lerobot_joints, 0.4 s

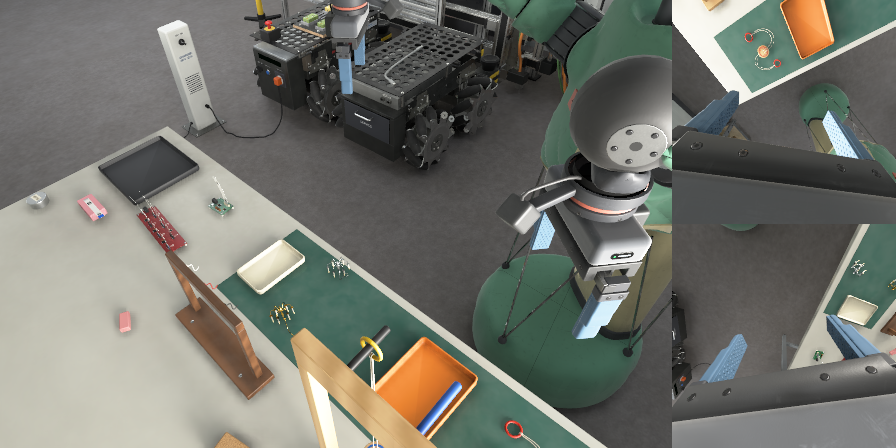R joints 123 29 -96 104 -60 93 -87, 657 4 336, 0 0 -100, 31 95 0, 104. L joints 23 115 0 116 122 -100 24, 481 565 363, 0 0 -100, 0 -100 0, 110. Torso joints 494. Camera 717 864 788, 1 -70 -71, -99 7 -8
{"right_j1.pos": 122.5, "right_j2.pos": 28.9, "right_j3.pos": -95.7, "right_j4.pos": 104.1, "right_j5.pos": -60.2, "right_j6.pos": 93.0, "right_j7.pos": -87.3, "right_grip.pos": 95, "left_j1.pos": 22.9, "left_j2.pos": 115.0, "left_j3.pos": 0.2, "left_j4.pos": 116.4, "left_j5.pos": 122.0, "left_j6.pos": -100.1, "left_j7.pos": 24.3, "left_grip.pos": 100, "t1.pos": 494.5}

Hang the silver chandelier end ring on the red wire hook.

{"right_j1.pos": 121.8, "right_j2.pos": 22.0, "right_j3.pos": -100.0, "right_j4.pos": 100.6, "right_j5.pos": -60.9, "right_j6.pos": 87.3, "right_j7.pos": -66.5, "right_grip.pos": 91, "left_j1.pos": 23.0, "left_j2.pos": 115.1, "left_j3.pos": 0.3, "left_j4.pos": 116.5, "left_j5.pos": 122.1, "left_j6.pos": -100.1, "left_j7.pos": 24.3, "left_grip.pos": 100, "t1.pos": 494.2}
